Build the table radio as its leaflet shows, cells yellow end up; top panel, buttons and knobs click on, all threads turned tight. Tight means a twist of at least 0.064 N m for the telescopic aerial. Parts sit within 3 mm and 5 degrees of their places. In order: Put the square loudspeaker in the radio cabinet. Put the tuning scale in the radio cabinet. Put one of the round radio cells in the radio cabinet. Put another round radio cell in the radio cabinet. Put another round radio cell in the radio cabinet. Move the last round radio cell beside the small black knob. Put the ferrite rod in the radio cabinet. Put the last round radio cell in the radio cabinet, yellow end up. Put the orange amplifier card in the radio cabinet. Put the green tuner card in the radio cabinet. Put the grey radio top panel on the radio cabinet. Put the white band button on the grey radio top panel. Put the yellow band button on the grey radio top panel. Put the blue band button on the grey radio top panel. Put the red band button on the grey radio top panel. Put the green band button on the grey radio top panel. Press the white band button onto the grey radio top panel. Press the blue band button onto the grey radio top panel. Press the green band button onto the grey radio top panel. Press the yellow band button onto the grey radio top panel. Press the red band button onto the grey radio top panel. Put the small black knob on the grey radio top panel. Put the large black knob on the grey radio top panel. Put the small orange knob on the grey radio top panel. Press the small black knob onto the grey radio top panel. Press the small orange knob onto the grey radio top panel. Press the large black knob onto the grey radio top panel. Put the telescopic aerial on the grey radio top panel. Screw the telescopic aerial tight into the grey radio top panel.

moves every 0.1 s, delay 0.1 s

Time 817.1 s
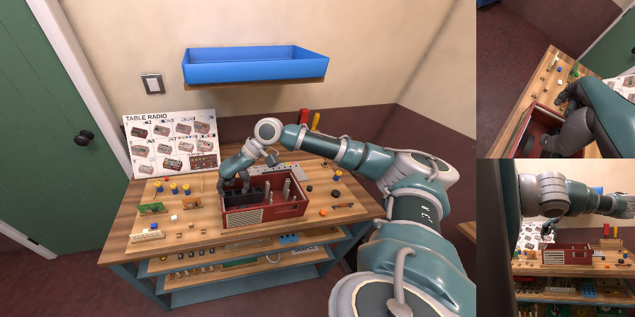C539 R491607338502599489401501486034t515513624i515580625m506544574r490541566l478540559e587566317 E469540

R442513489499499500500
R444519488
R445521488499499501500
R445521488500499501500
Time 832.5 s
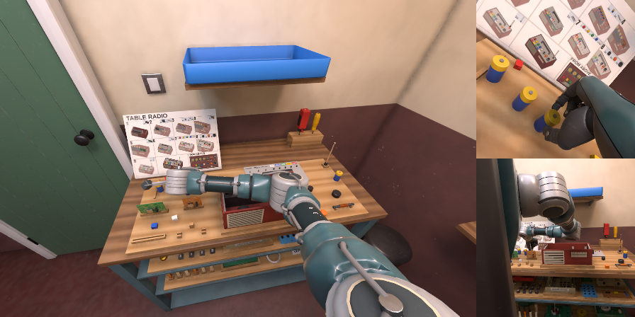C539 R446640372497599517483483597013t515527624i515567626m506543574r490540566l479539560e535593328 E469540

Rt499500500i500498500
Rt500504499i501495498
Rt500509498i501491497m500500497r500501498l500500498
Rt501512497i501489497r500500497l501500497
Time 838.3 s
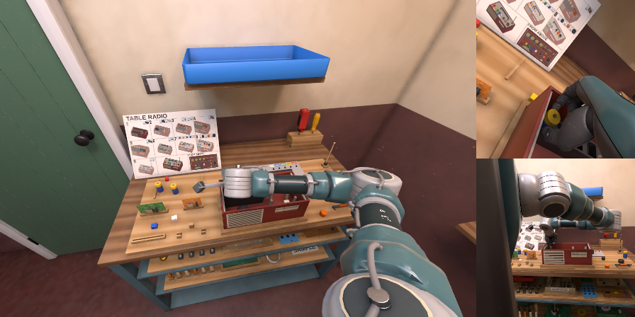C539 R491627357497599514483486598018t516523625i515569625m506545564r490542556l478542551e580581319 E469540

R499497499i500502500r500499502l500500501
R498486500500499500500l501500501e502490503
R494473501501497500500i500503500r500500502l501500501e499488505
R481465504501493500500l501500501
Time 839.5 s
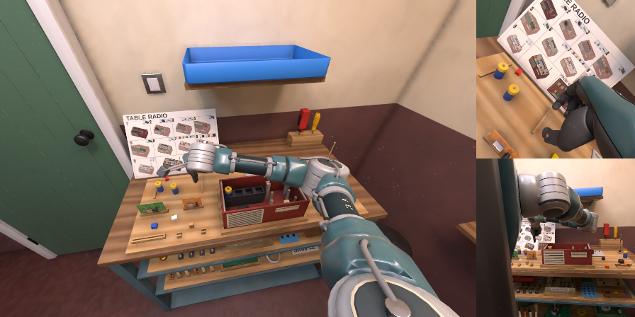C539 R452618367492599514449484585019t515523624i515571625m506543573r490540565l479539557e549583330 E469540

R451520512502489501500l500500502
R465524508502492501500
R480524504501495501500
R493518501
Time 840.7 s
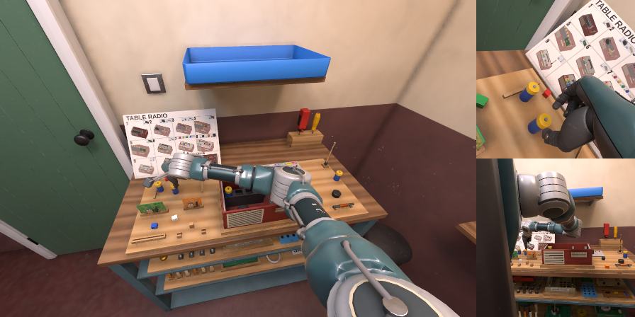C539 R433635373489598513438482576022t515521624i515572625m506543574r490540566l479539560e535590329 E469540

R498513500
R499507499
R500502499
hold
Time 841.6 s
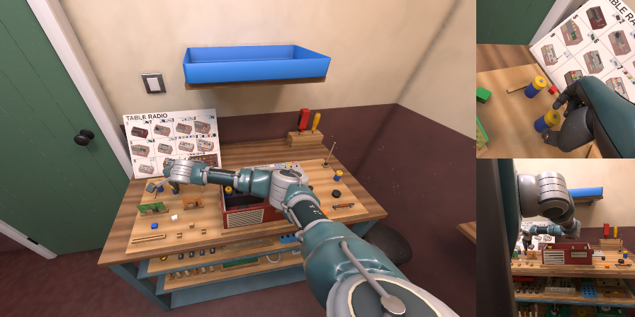C539 R432640373489598513437483576017t515524625i515570625m506543574r490540566l479539560e534592328 E469540

Rt500505500i500494500
Rt500505500i500494500
Rt500505500i500494500
Rt501503499i501496499
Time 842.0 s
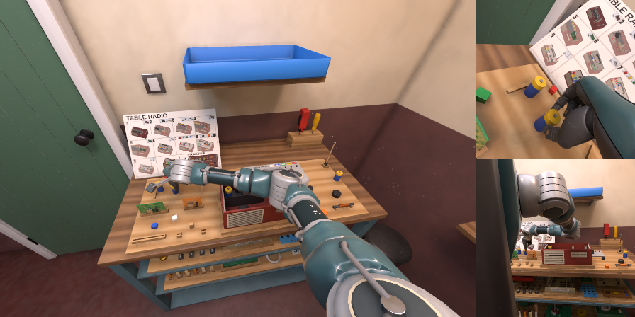C539 R432640373488598513437483576012t515528625i515566626m506543574r490540566l479539560e534591328 E469540

Rt501507497i502492497m500500498r500500498l500500498
Rt501512496i502488496m500500497r500500497l501500497
Rm500500497
R501493498i501490497m500500497r500500497l501501497
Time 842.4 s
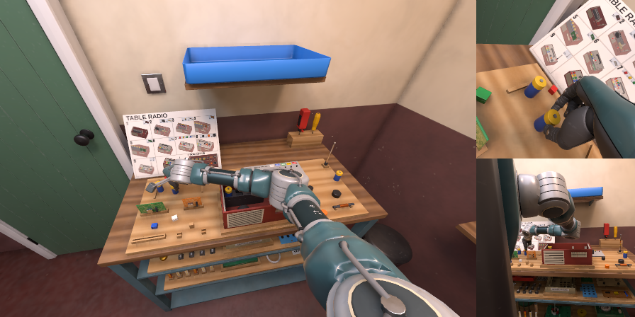C539 R432640373489598513437483576011t515528624i515564625m506544571r490540564l479539557e534592328 E469540

R503482497m500500497r500500497
R511470496501500501500m500500497l500500498
R524464494m500500497r500500497l500500498
R535463491501500502500
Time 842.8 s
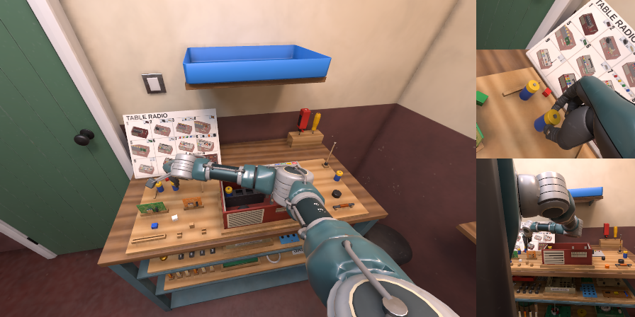C539 R437630372488598514437481575011t515528624i515564625m507544568r491540561l479540554e541588330 E469540

R542465489501500502500m500500497r500500497l500501498
R544468488502500502500e547481497
R545468488502500502500m500500497r499501498l500501498e547479494
R545468488501500502500
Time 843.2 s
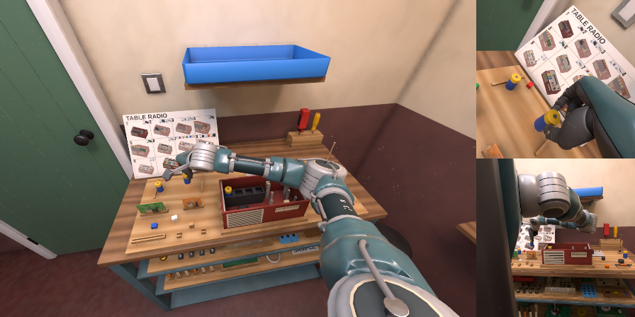C539 R454616368484597517438477575011t515528624i515564625m507544565r490540558l479541552e560581328 E469540

R545469488501500502500
R545469488502500502500m500501499r500501499l500501499
R545469488502500503500
R545469488501500503500
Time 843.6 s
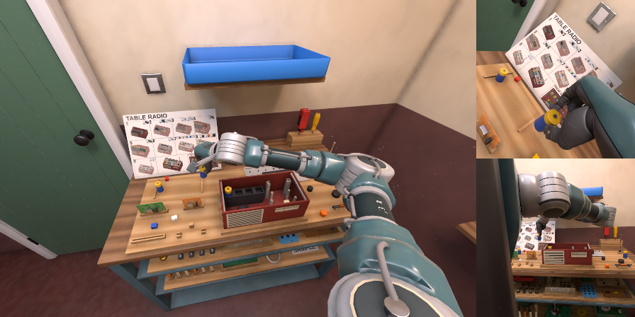C539 R473603364481596519439473574011t515528624i515564625m507545563r490542556l478542551e579573322 E469540

R545469488501500502500t502512497r500502499
R546473488502500502500
R548482488502500502500
R544502489501500502500
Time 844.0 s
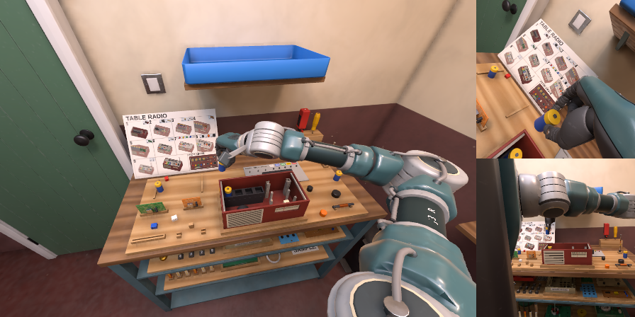C539 R492593360478595521440469574011t515528624i515564625m507545563r490543556l478542551e597562308 E469540

R533525492501500502500
R519544494501500502500
R507551497501500502500
R501547498501499501500
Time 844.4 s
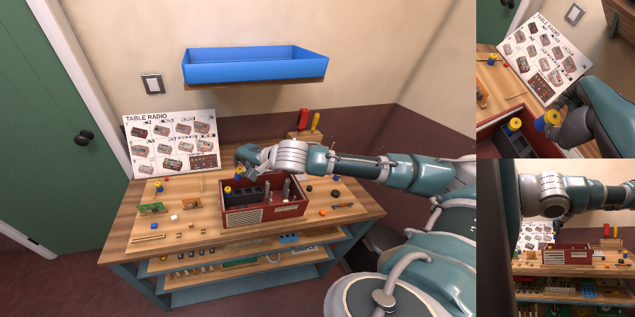C539 R502608358474594523441466573011t515528624i515564625m507545563r490543556l478542551e604557299 E469540

R500536498
R500523498
R500512498
hold
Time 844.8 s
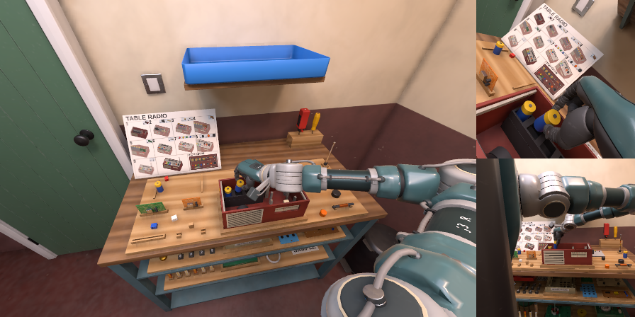C539 R502619358474594523441466573011t515528624i515564625m507545563r490543556l478542551e604560300 E469540

R499500499
hold
hold
hold
R500502499500501499500
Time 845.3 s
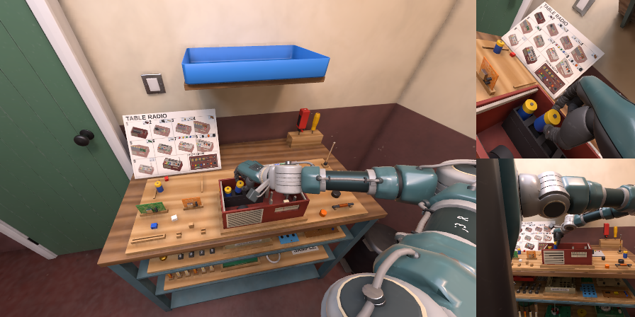C539 R502619358474594523441466573011t515528624i515564625m507545563r490543556l478542551e603560301 E469540

R499505500499501498500
R499507500
R500506499
R501504497
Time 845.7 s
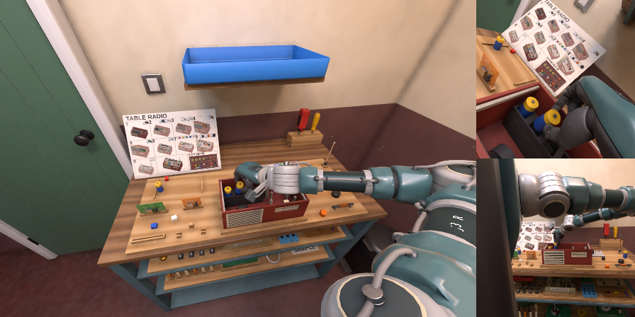C539 R502622358476594522441467574011t515528624i515564625m507545563r490543556l478542551e603561301 E469540

R502501497499500499500
R499500499497500496500
R496499502494500492500
R494500503492500489500
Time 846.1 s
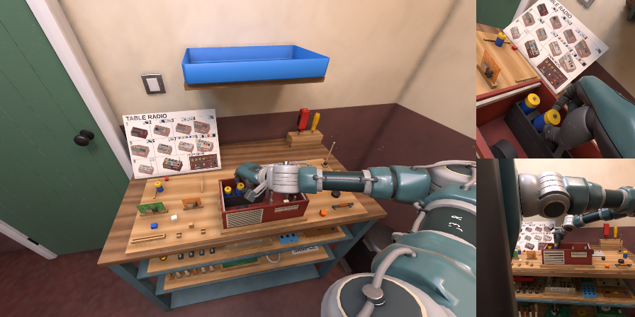C539 R502623359481596518439474575011t516528624i515564625m507545563r490543556l478542551e601562303 E469540

R494500502493500489500
R495503500496500493500
R497507500
R499510499
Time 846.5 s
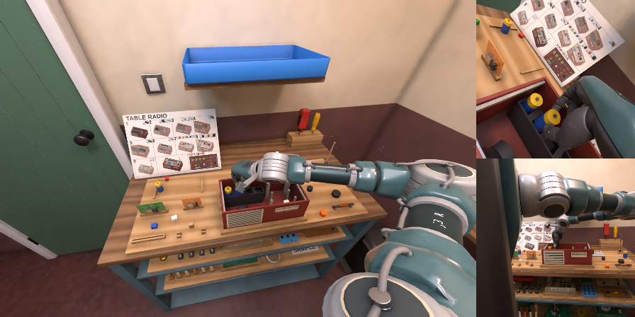C539 R501624359491599512437486576011t516528624i515564625m507545563r490543556l478542551e598566307 E469540

R499509499
R499505499
hold
hold
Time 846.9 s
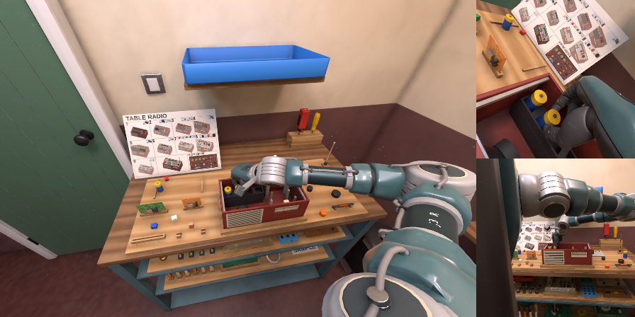C539 R500627359491599512437485576011t516528624i515564625m507545563r490543556l478542551e597567308 E469540

hold
Rt500506499i501495499
Rt500499500i500499500
Ri500501500
Rt500499500i500502500
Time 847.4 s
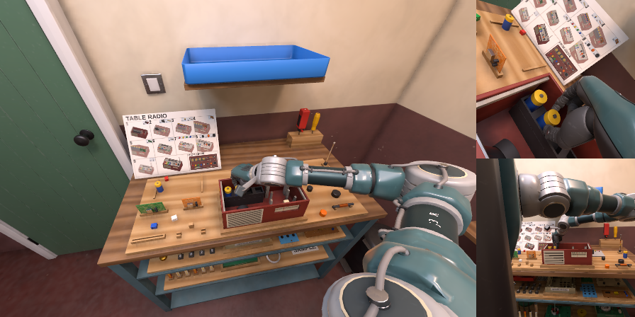C539 R500627359491599512437485576013t515526624i515565625m507545563r490543556l478542551e597567308 E469540

Rt500499500i500502500
Rt500497500i500503500
hold
Rm500499504r500499502l500499501
Ri500501500m500499506r500498506l501498505
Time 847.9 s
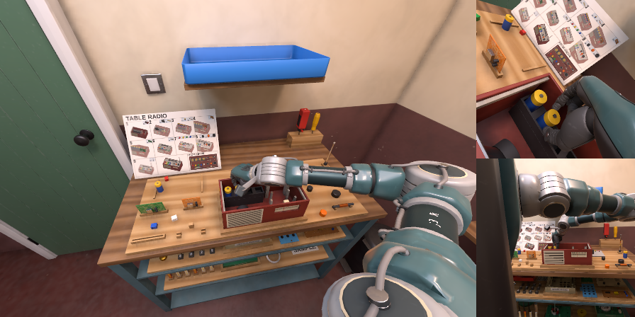C539 R500627359491599512437485576018t515524624i515569625m507544564r490543556l478542551e597567308 E469540

Ri500501500m500500506r500498504l500498504
R499493499m500500506r500497504l501498504
R498480499m500500502r500498504l500499504
R489469500m500500502l501499504
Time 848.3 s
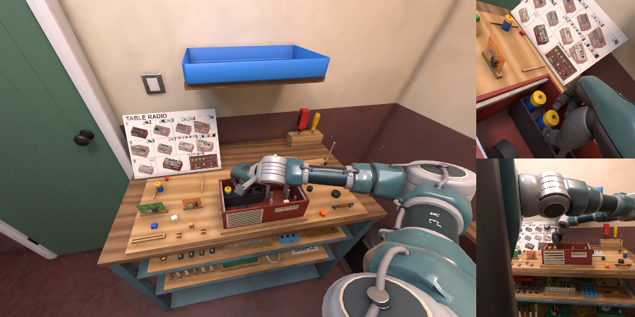C539 R500624359491599512437485576018t515524624i515570625m507544571r490539562l479539556e597566308 E469540

R474464503m499500502l500500503e486500516
R458472506500499501500r500500502e471508527
R447487509m500500502e460518532
R443503509m500500502r500501501e451524532
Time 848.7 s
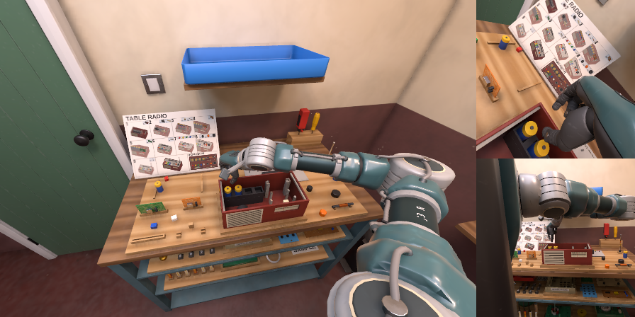C539 R485613362490599512437485576018t515523624i515570625m506544573r490539565l478539559e586570318 E469540

R443510509r500501501e449523528
R444513508e449521523
R444514508e448519519
R443514509501500501500e447518515
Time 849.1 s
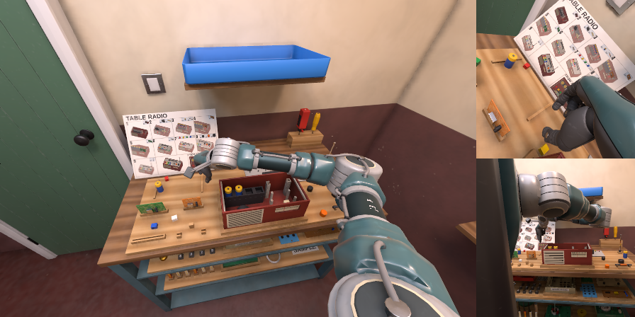C539 R462618366491599511437485576018t515523624i515570625m506543574r490540566l478539559e564579328 E469540

R443514510e446515512
R443514509e446513508
R444514509502501501500e445512504
R445514509e445509501
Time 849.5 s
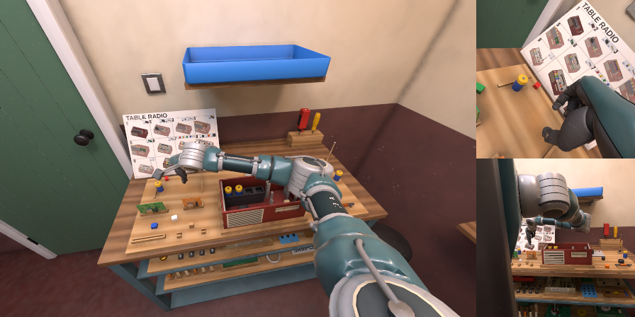C539 R439624370490599512437484576018t515523624i515570625m506543574r490540566l478539559e541584331 E469540

R446514509501500501500e445506498
R452512508e450503496
R463509506
R476505504
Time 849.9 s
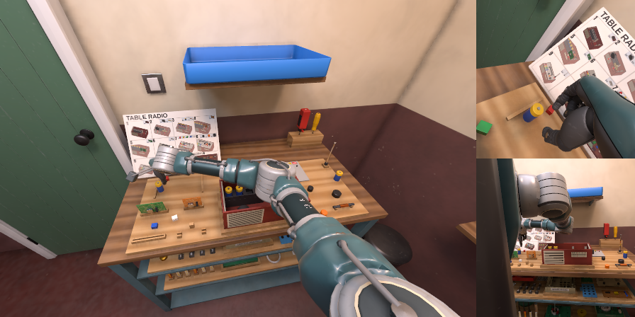C539 R419629374490599512437484576018t515523624i515570625m506543574r490540566l478539559e522585330 E469540

R488502502
R496501500
hold
hold
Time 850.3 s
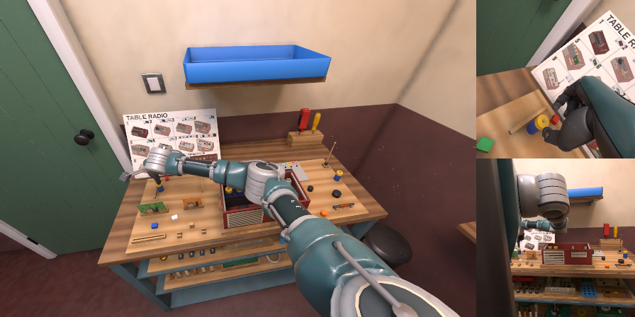C539 R416630374489599513437483576018t515523624i515570625m506543574r490540566l478539559e518585329 E469540

R499499499
hold
hold
R499508499t500497500i500503500
R499517501501500500500
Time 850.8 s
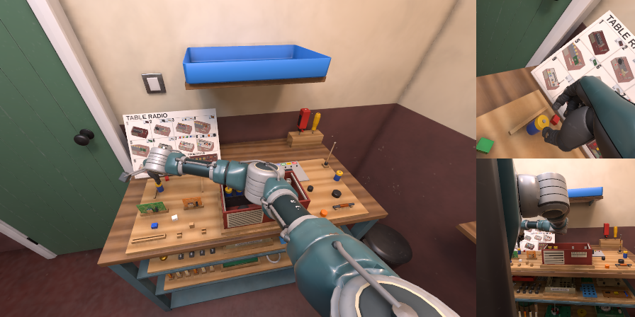C539 R416630375489599513437483576018t515523624i515570625m506543574r490540566l478539559e517586329 E469540

R498521501
R498518501
R498512500
R499507500
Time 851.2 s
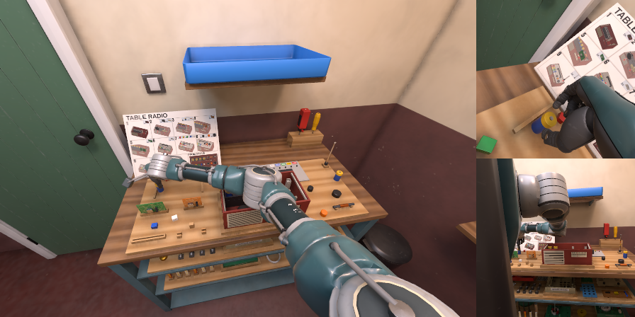C539 R415638376489599513437483576022t515521624i515573625m506544574r490540566l478539559e516589327 E469540

hold
hold
R500499498
hold
Rt500503500i500498500
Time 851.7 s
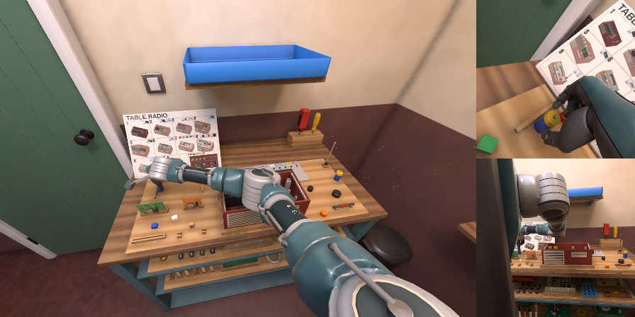C539 R415640376489598513437483576022t515521624i515573625m506544574r490540566l478539559e516590327 E469540

Rt500506500i500495500
hold
Rt500505500i500495500
Rt500504500i500495500
Rt500504500i500495500
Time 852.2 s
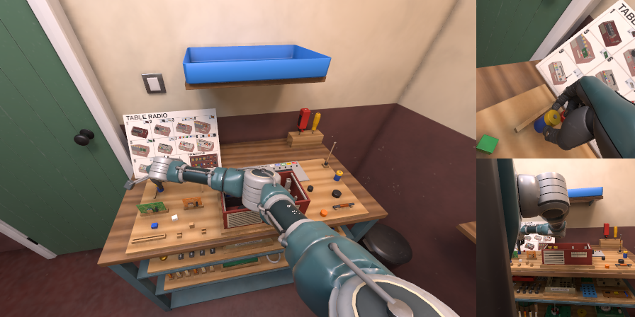C539 R415640376489598513437483576014t515527624i516568625m506544574r490540566l478539559e516590327 E469540

Rt500499500i500495500
Rt500503499i500497499
Rt500508498i500493498m500500498r500500498l501500499
Rt501513497i501490497m500500497r500500497l501500497
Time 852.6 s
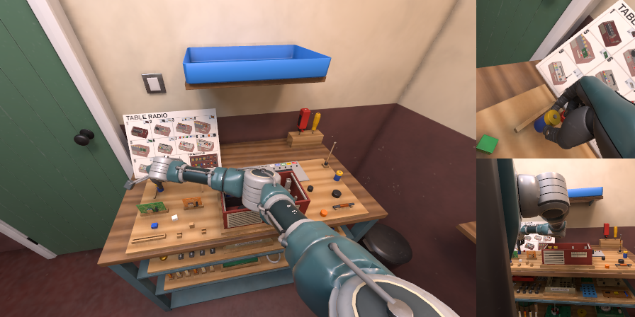C539 R415639376489598514437483576012t515527624i515565626m506544574r490540566l478539559e516590327 E469540

R500498498m500500497
R503488498500501501500t501512497i502489497m500500497r500500497l501500497
R507476497500502501500m500500497r500500497l501500498
R521468496500503501500m500500497l500500498
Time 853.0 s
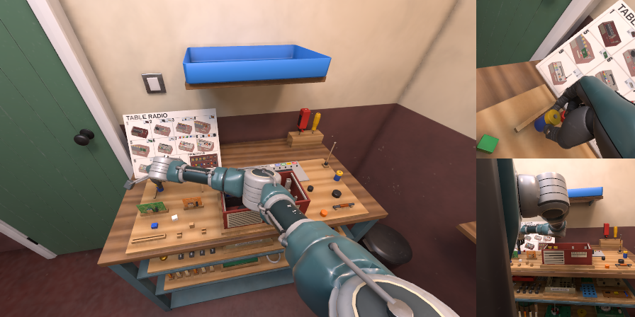C539 R416637376488598513438482576010t515529624i515565625m506544570r490540562l479539556e518588328 E469540

R534467493500504501500m500500497r500500497l500500498e536489510
R545469492500505502500e545489509
R548472490500505502500m500500497r500501497l500501498
R549475489500506502500
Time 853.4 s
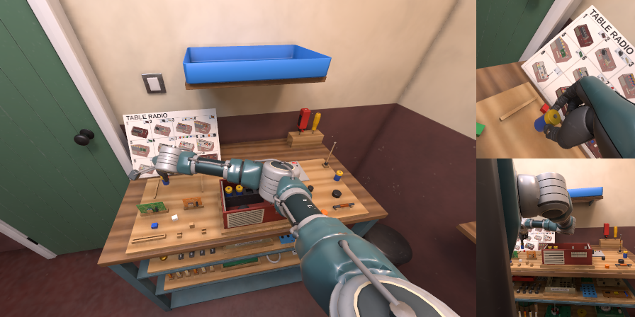C539 R430624373487598515443480580010t515529624i516565625m506544567r491540559l479539554e535585331 E469540

R549475489500507502500m500500497l500501498
R549475490500507502500r499501499l500501499
R550475490500507502500
R550475490500507502500m500501498r499501499l500501499e547486492
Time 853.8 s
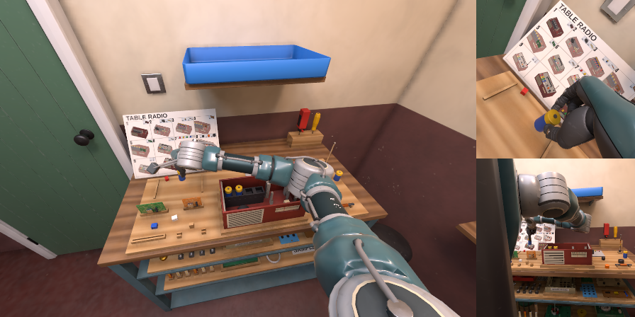C539 R450614370485597517452478585010t515529624i516565625m506544564r490541557l479541552e554582330 E469540

R550475489501507502500e545483490
R549474489501507502500
R549475489501508502500r500502499
R549475490500508502500
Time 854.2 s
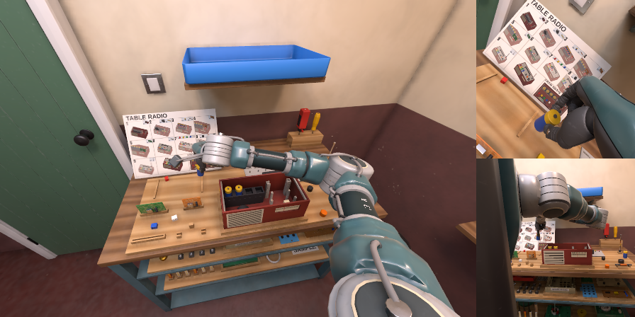C539 R470603366483597520461475589011t515529624i516565625m506545562r490542556l478542551e573575325 E469540

R550475490500507502500
R550475490501507502500
R550478489501507502500
R550486489501507502500
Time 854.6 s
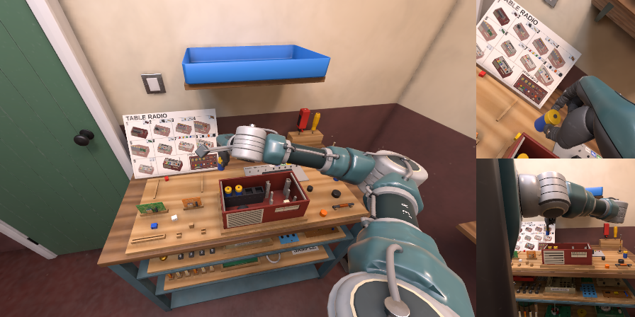C539 R489595364482596522471473592011t515529624i516565625m506545562r490543556l478542551e586569318 E469540

R549498490501506502500
R540520492501506501500
R527539494501506501500
R512551496500505501500
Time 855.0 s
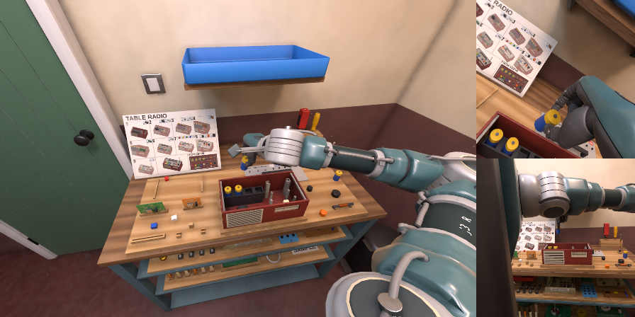C539 R509597360482595526481471594011t515529624i516565625m506545562r490543556l478542551e603558301 E469540

R504551498500504501500
R500541499501503501500
R499529498
R499517498
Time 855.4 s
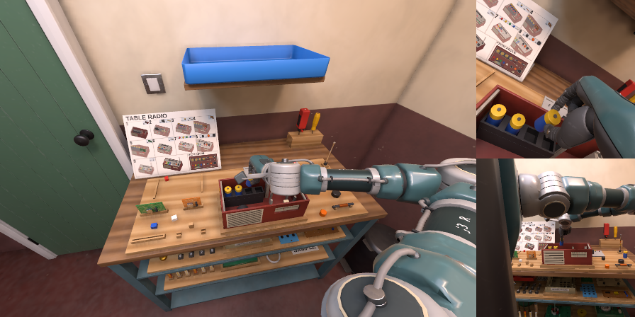C539 R512616360481594528487470594011t515529624i516565625m506545562r490543556l478542551e603561302 E469540

R500508498
R500502499
hold
hold
